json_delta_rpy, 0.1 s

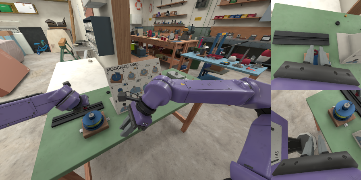R 333 -28 162, -1 58 -81, 100 1 0, 18. L 561 171 123, 62 4 -78, 12 -99 4, 18. Base. Camera 135 -22 495, 79 -20 -58, -25 -97 0

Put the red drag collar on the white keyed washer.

{"left": {"position": {"x": -14.4, "y": -7.6, "z": 5.8}, "rotation": {"roll": 0.6, "pitch": -2.3, "yaw": -0.6}, "grip": 0.11}}
